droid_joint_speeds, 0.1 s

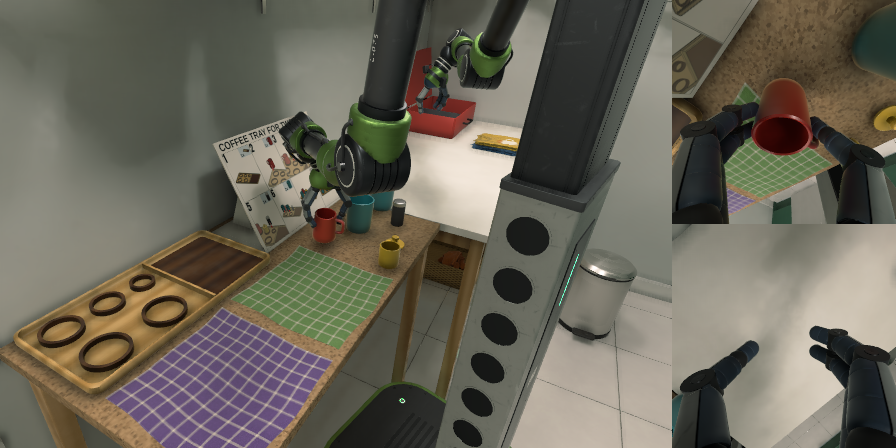R joints 54 35 67 36 -106 61, 501 -680 249, 19 -22 -96, -38 -92 13, 56, tips 0 -37 145, 12 36 147, -12 36 147. L joints -25 2 87 38 -100 83, 383 12 84, -6 6 -100, -60 -80 -1, 51, tips 0 34 145, 12 -34 147, -12 -34 147. Torso joints 785. Base. Camera -248 739 592, 56 -68 -47, -76 -65 5

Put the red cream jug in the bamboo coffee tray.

[0.00, 0.01, -0.02, 0.00, 0.01, -0.01, 0.56, 0.000, 0.000, 0.000, 0.000, 0.000, 0.000, 0.000, 0.000, 0.000, 0.38, -0.35, 0.51, -0.27, -0.16, -0.90, 0.72, 0.000, 0.000, 0.000, 0.000, 0.000, 0.000, 0.000, 0.000, 0.000, 0.000, 0.000, 0.000, 0.00]
